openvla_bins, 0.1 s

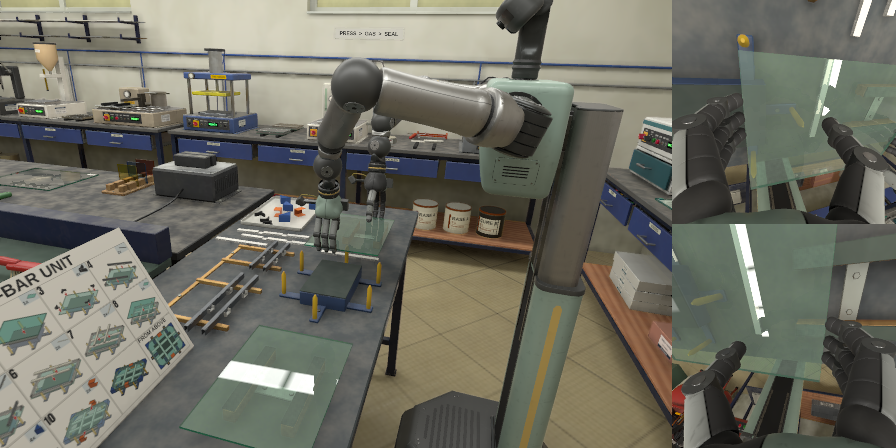R 123 -27 1414, -9 99 12, 26 -9 96, 90, tips 0 -55 145, 23 53 147, 0 53 147, -23 53 147. L -14 36 1243, 4 82 57, 27 -56 78, 90, tips 0 55 145, 23 -53 146, 0 -53 146, -23 -53 146. Base. Camera 1456, 3 -93 -36

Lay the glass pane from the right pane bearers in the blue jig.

123 133 113 128 128 128 152 128 128 128 128 128 128 128 128 128 128 128 128 123 134 112 128 128 128 152 128 128 128 128 128 128 128 128 128 128 128 128 128 128 128
